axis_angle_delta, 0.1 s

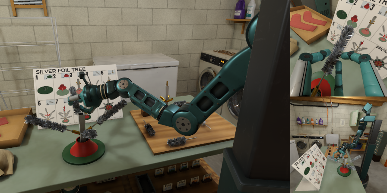R 328 611 164, 43 73 -53, 67 -66 -35, 28, tips 0 -34 153, 14 8 148, -14 8 147. Base. Camera -462 260 526, 93 8 -37, 8 -100 1

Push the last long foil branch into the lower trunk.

position: -0.8 -0.4 -0.7; rotation: -0.80 0.25 0.55 0.6; gripper: 1.2; thumb: 0.0 3.3 -1.6; index: -0.2 -1.5 -0.3; middle: 0.0 -1.5 -0.3
base: 0.0 0.0 0.0
